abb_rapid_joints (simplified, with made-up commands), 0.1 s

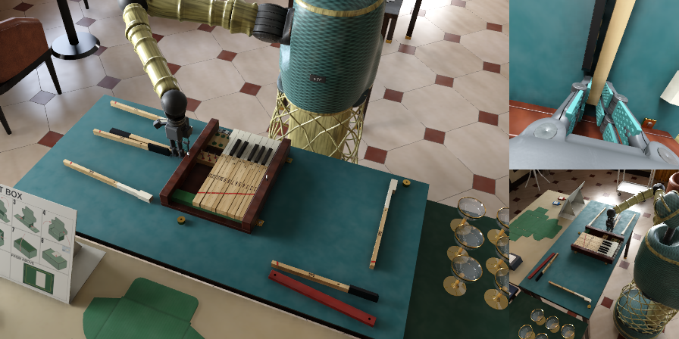R joints 134 79 31 128 -93 -74 -38, 524 -433 819, -1 -1 -100, -99 12 1, 19. Torso joints 587. Base. Camera 1642 158 2050, -66 -18 -73, -28 96 2
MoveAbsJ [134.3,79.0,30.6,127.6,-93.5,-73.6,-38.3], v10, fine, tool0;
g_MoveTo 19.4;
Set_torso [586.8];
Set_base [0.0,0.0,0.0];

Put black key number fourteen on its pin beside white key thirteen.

MoveAbsJ [136.2,79.7,31.0,127.9,-92.3,-75.6,-38.8], v80, fine, tool0;
g_MoveTo 0.0;
